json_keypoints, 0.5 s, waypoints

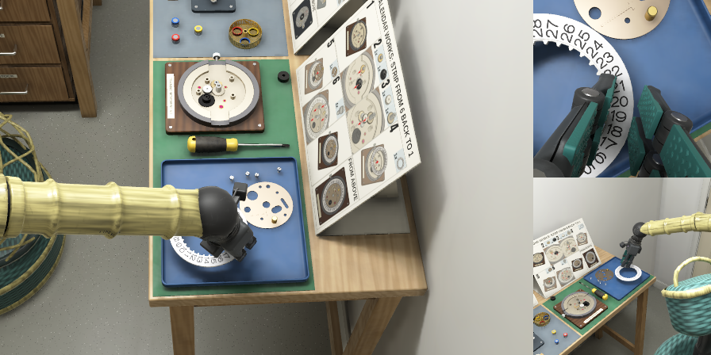R 669 -643 61, 27 21 -94, 60 -80 0, 23. Camera 477 -1299 1396, 18 50 -85, 97 -23 7
{"arm": {"points": [636.5, -667.9, 174.4, 655.7, -626.1, 61.6, 681.4, -660.3, 61.4]}}

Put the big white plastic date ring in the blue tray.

{"arm": {"points": [636.3, -672.6, 151.9, 662.2, -639.7, 39.0, 674.3, -655.7, 38.9]}}
